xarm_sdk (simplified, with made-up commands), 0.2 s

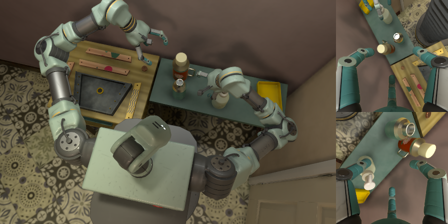R 465 -167 231, 35 25 -90, 89 20 41, 94, tips 0 -60 147, 46 26 147, -46 26 147. L 493 82 371, 4 -48 -88, -99 8 -9, 94, tips 0 60 147, 45 -26 147, -45 -26 147. Base. Camera -32 -98 1238, 30 8 -95, 20 -98 -1
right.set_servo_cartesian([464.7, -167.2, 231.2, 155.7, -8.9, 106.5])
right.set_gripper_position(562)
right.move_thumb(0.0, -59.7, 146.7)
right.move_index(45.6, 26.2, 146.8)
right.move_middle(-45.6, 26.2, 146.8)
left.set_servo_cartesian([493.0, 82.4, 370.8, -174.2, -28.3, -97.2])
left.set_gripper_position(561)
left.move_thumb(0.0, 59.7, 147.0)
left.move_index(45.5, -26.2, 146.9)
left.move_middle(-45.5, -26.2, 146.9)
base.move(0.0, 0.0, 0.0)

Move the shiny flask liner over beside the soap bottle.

right.set_servo_cartesian([467.9, -106.2, 219.7, 165.7, -3.6, 111.0])
right.set_gripper_position(450)
right.move_thumb(0.0, -51.7, 146.7)
right.move_index(35.6, 20.2, 146.8)
right.move_middle(-35.6, 20.2, 146.8)
left.set_servo_cartesian([517.6, 115.4, 334.1, -176.9, -16.0, -95.2])
left.set_gripper_position(472)
left.move_thumb(0.0, 51.7, 147.0)
left.move_index(39.1, -22.5, 146.9)
left.move_middle(-39.0, -22.5, 146.9)
